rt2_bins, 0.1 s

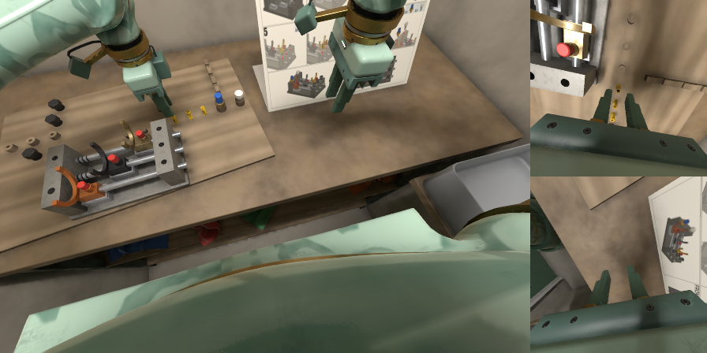R 415 -223 967, 0 1 -100, 99 -11 0, 30. L 547 124 905, 0 0 -100, 100 8 0, 24. Base. Camera 166 -15 1252, 39 -10 -91, -25 -97 0

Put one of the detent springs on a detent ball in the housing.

0 128 128 128 128 128 128 185 128 128 128 128 128 128 199 128 128 128
